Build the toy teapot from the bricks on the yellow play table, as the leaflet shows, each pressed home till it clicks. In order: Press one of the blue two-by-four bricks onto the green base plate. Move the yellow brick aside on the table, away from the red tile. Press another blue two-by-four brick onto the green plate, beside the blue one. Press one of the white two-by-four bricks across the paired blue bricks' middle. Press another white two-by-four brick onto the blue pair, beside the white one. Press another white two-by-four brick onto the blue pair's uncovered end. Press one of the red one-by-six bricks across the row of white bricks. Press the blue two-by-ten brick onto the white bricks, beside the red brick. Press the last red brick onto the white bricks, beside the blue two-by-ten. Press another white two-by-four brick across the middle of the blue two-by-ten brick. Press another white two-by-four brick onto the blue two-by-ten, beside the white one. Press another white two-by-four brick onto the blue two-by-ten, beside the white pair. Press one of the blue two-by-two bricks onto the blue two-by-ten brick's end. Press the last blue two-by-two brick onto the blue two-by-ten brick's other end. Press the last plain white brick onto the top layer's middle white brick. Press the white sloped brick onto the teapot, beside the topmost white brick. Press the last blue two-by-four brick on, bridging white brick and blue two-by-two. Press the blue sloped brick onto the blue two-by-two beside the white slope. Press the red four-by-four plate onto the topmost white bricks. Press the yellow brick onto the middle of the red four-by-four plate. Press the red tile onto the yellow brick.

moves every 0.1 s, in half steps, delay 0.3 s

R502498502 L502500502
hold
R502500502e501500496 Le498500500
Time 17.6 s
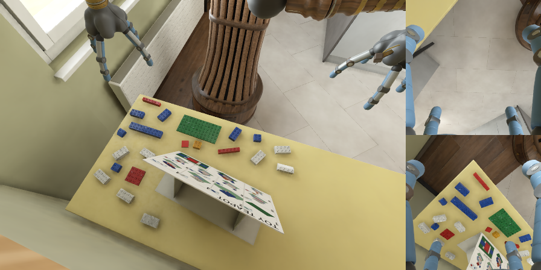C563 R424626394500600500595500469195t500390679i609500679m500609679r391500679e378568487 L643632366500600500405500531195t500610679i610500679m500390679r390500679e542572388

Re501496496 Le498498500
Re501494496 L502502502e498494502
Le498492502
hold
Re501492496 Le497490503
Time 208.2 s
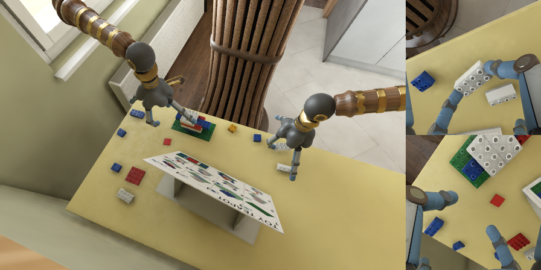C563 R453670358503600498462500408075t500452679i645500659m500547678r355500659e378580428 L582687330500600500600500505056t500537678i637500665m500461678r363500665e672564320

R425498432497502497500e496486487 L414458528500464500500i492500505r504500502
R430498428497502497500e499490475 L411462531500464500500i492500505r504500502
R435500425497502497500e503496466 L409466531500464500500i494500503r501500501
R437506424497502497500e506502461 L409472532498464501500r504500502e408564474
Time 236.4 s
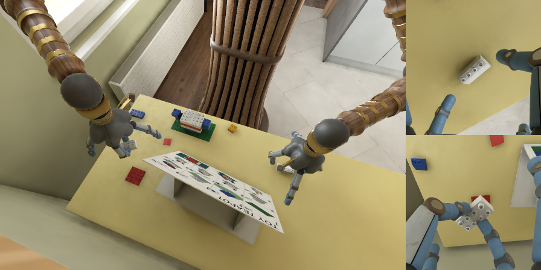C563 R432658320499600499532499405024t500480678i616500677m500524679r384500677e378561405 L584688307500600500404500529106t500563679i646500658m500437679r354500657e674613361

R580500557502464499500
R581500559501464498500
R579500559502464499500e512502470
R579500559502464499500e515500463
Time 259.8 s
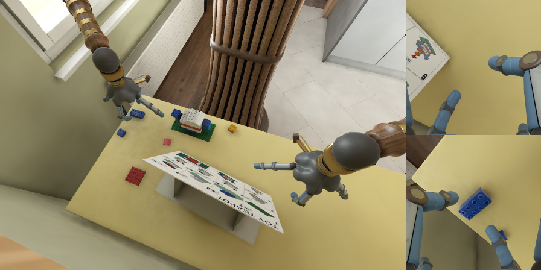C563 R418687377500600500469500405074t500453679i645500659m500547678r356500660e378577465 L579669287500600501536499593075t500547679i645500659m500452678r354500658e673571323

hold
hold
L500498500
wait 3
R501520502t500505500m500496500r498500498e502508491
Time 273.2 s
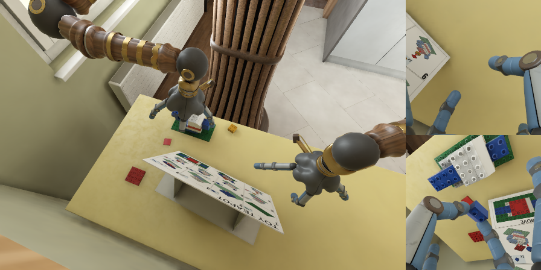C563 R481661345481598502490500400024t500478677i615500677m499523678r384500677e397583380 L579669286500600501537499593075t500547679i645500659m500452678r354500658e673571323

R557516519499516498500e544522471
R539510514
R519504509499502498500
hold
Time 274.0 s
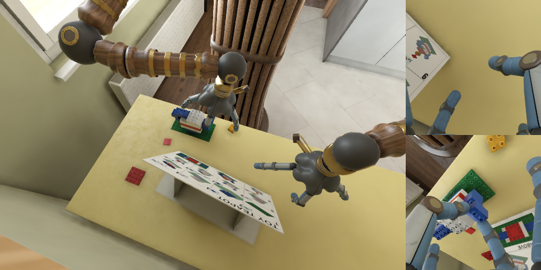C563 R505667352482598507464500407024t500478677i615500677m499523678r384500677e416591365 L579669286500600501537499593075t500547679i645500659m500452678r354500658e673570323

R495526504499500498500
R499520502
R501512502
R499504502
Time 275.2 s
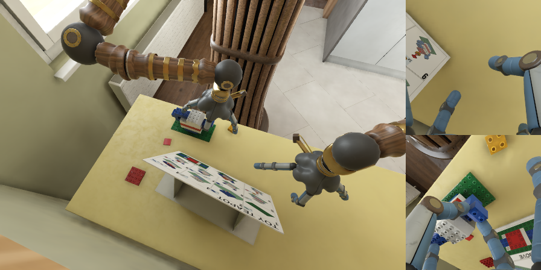C563 R505674352484599506465500406024t500479677i615500677m499523678r384500677e415593368 L579669286500600501537499593075t500547679i645500659m500452678r354500658e673571323

R494500502
R496500499
R498502499
R501504502
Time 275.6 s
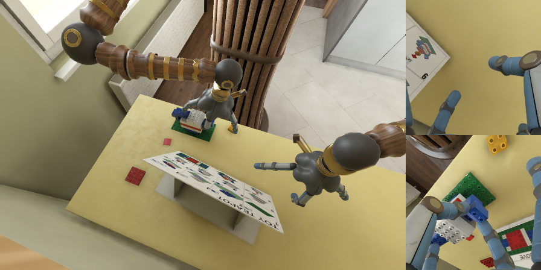C563 R505674353484599506465500406024t500479677i615500677m500523678r384500677e415594368 L579669286500600501537499593075t500547679i645500659m500452678r354500658e673571323

R501508504
R501512502
R499510502498500494500e491498507
R497508505497500490500t500526483m502461472e481496516
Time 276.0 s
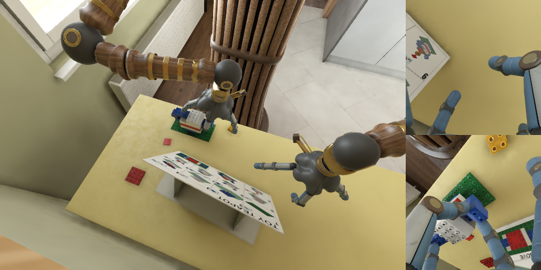C563 R505674352484599506465500406024t500479677i615500677m499523678r384500677e415594368 L579669286500600501537500593075t500547679i645500659m500452678r354500658e673571323

Re488504516
R499508502499500496500
R499506502
R499502502
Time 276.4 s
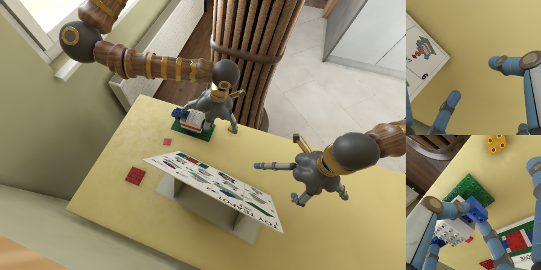C563 R505675352487599505465500406024t500479677i615500677m499523678r384500676e413593369 L579669287500600501537500593075t500547679i645500659m500452678r354500658e673571323

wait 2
R499502502t500514493m501478488
R499500502t500501500m500499500r500499500
Rt500499500m500501500r499500500
R499500504t500499499m500501499r499500500
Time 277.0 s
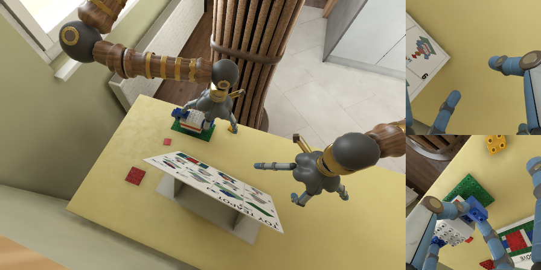C563 R505675352487599505465500406024t500479677i615500677m499523678r384500676e413593370 L579669286500600501537499593075t500547679i645500659m500452678r354500658e673571323

R499498504t500498499m500501499r500501500
R499496502t500498499m500502499r501500500
R499490502t500494500i513500493m500506500r489500494
R499480502t500494501i519500490m501506501r484500491
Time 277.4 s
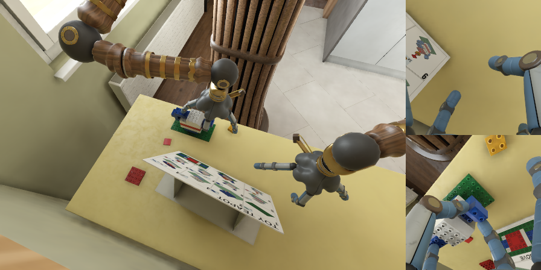C563 R505674352488599505465500406029t500476678i615500677m499525678r383500676e412593370 L579669286500600501537499593075t500547679i645500659m500452678r354500658e673570323

R499468502i523500486r482500490
R499462502t500498501i516500489r481500487
R500468500t500499501i507500494r486500489e499484490
R501480502i505500496r490500492
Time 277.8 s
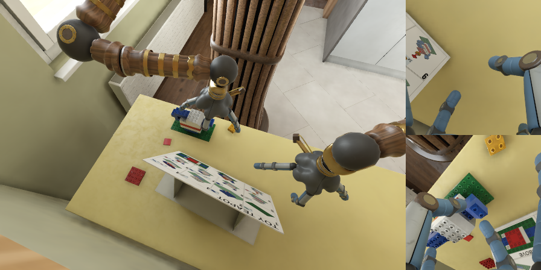C563 R505671353489599505465500406040t500470678i630500670m499530678r372500671e412593370 L579669286500600501537499593075t500547679i645500659m500452678r354500658e673570323

R501490502i505500495r495500496
Rr497500498
Ri505500496
hold
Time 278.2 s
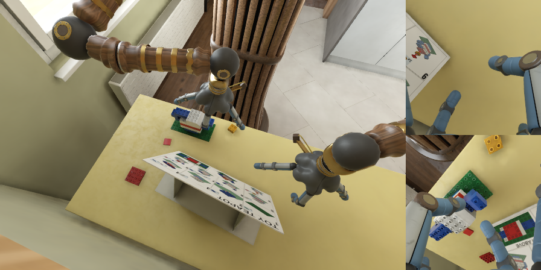C563 R505665352489599505465500406043t500469679i638500665m500531679r356500659e411590369 L579669286500600501537499593075t500547679i645500659m500452678r354500658e673571323

Rt500499500i508500493
Rt500489504i501500499m500511504r505500504
Rt500463507i488500508m500537507r516500512
Rt500442505i476500515m500562504r528500518
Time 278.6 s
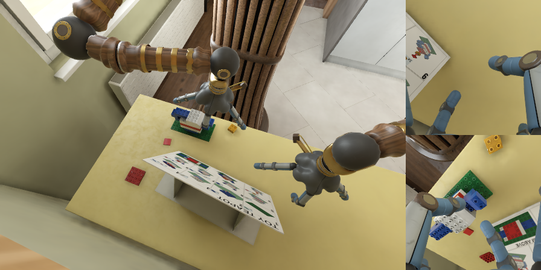C563 R505665352489599505465500406043t500469679i641500662m500531679r354500657e411590369 L579669286500600501537499593075t500547679i645500659m500452678r354500658e673571323

Rt500439498i477500513m500566497r531500517
Rt500458493i486500506m500547493
Rt500475493i491500502
Rt500488496i495500500m500509497
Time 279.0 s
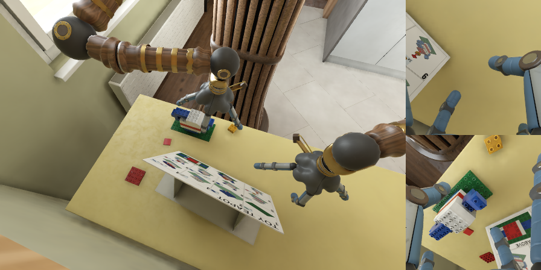C563 R505665352489599505465500406131t500424686i623500675m500574686r373500671e411590369 L579669286500600501537499593075t500547679i645500659m500452678r354500658e673571323

hold
Rt500499499
R495500504t500509500i497500500m500498499r504500500 L498498501t500501500
R480500502t500514500i492500500m500492499r509500500 L495498491500496500500
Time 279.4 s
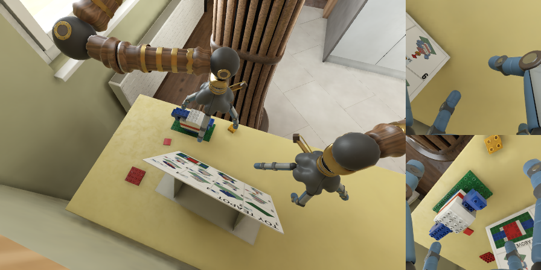C563 R505665352489599505465500406195t500389679i610500679m500609679r389500678e411590369 L579669286500600501537499593075t500547679i645500659m500452678r354500658e673571323

R461498501t500513500i488500500m500489500r513500500 L490498478500492500500
R431498498t500509500i488500500m500488500r512500500 L481498462498486501500
R408500499499500498500t500506500i488500500m500488500r512500500e425466567 L478498450498482501500
R398500499499500496500t500505500i488500500m500488500r512500500e419460581 L480496458499484498500
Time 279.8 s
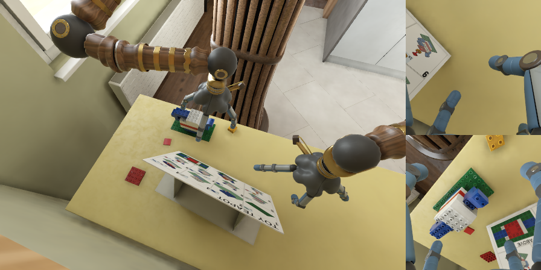C563 R502665352489599505465500406185t500399679i604500679m500604679r396500679e410589370 L579669285500600501535499594076t500548679i645500659m500452678r354500658e672571323

R393498497497502497500t500504500i488500500m500488500r512500500e424456585 L486496473499490498500
R392498491499502496500t500505500i488500500m500488500r512500500e434456585 L495498489498496501500
R394498484499500496500t500507500i488500500m500488500r512500500e444458582 L499498498
R396498475t500508500i488500500m500488500r512500500e455460571
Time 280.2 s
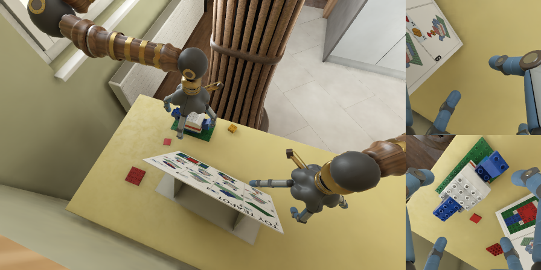C563 R482665351491599504465500406162t500408679i589500679m500590679r411500679e395583384 L574668275500600501523499597076t500548679i645500659m500452678r354500658e667573318

R399500464498500499500t500509500i488500500m500488500r512500500e468466557
R405500450497502497500t500509500i488500500m500488500r512500500e478470539
R411498440t500509500i488500500m500488500r512500500
R419498431499500498500t500510500i488500500m500488500r512500500
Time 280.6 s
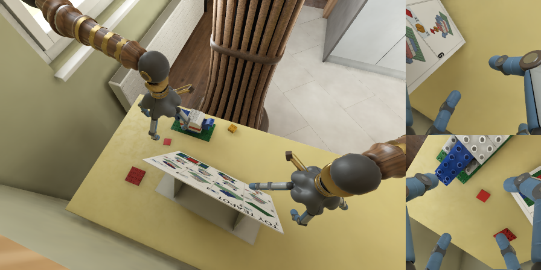C563 R458665346493600503465500406140t500416679i575500679m500575679r425500679e382573402 L574668274500600500522500597076t500548679i645500659m500452678r354500658e666573318

R427502423499500496500t500510500i488500500m500488500r512500500
R435510416497500497500t500512500i488500500m500488500r512500500e510502475 L501498502
R445520414t500512500i488500500m500488500r512500500e515506463
R456536417496500499500t500512500i489500500m500488500r511500500e523520454
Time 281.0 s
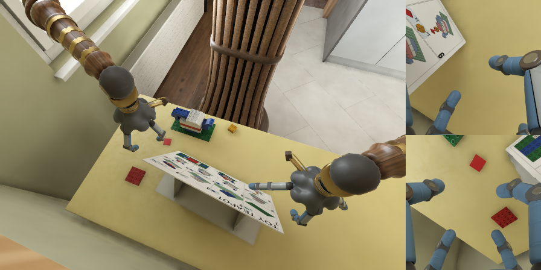C563 R439665332496600503464501407114t500428679i561500679m500562679r439500679e378568408 L574668274500600500523500597076t500548679i645500659m500452678r354500658e666573318

R470554421495500497500t500512500i495500500m500495500r505500500e530534450
R485568431t500512500i496500500m500495500r504500500e534544451
R498574447496502499500t500511500i498500500m500498500e537548454
R506562463t500506498i487500496m500487496r513500496
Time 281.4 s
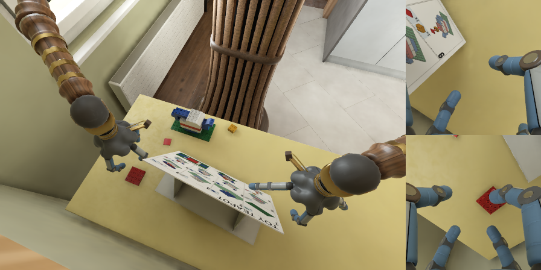C563 R427672313499600502464501407086t500442679i548500679m500548679r453500679e381570401 L574668274500600500523500597076t500548679i645500659m500452678r354500658e666573318

R509542479t500501500i499500500m500499500r501500500
R507520494t500503499i496500499m500496499r504500499
R502504501t500511497i489500496m500489496r510500496
Rt500502501i503500501m500504501r496500501
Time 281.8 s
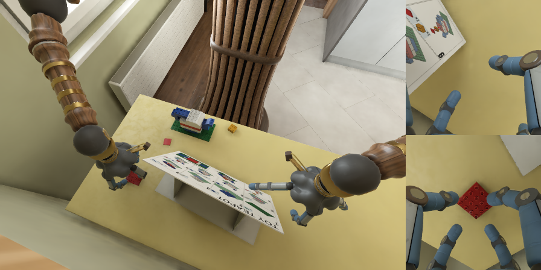C563 R427686301500600501463501407067t500454678i541500677m500541677r460500677e388578392 L574668274500600500523500597076t500548679i645500659m500452678r354500658e666573318

Rm500506502
R501504502i510500503
R501518502
R502530501500498500500t500499500
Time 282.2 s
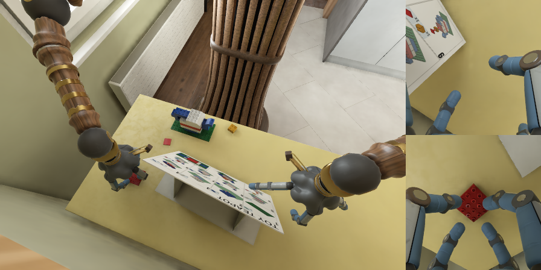C563 R427688301500600500463500407058t500459677i537500677m500537677r462500676e389580391 L574668274500600500523500597076t500548679i645500659m500452678r354500658e666573318

R503528503
R501520502
R501512502
R501506502e504502493
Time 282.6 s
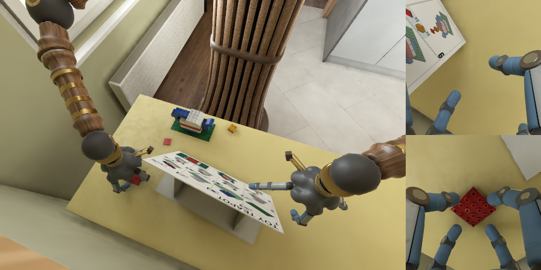C563 R428693301500600500464500407069t500456679i545500679m500544679r455500679e391583391 L574668274500600500523500597076t500548679i645500659m500452678r354500658e666573318

R501502502e502498493
hold
hold
hold
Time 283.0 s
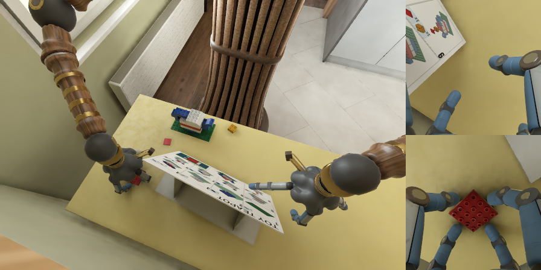C563 R427695301500600500464500407069t500455679i545500679m500545679r455500679e392584390 L574668274500600500523500597076t500548679i645500659m500452678r354500658e666573318

Rt500506500i495500500m500494500r505500500
Rt500511500i489500500m500489500r511500500
Rt500512500i488500500m500488500r512500500
Rt500512500i488500500m500487500r512500500
Rt500502499i499500499m500497499r502500499
Rt500504497i495500497m500493496r505500497
